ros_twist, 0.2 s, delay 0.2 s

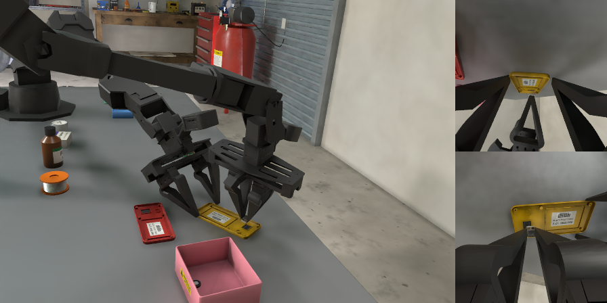R 536 -176 27, 4 16 -99, -69 72 9, 10. L 476 -122 15, 48 -51 -71, 73 69 0, 56. Camera 374 -706 355, 21 90 -37, 98 -19 7

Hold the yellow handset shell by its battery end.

right_twist: {linear: {x: 0.005, y: -0.009, z: -0.010}, angular: {x: 0.02, y: 0.01, z: -0.03}}
right_gripper: {position: 0.006}
left_twist: {linear: {x: -0.002, y: -0.002, z: 0.000}, angular: {x: 0.00, y: 0.00, z: -0.01}}
left_gripper: {position: 0.046}
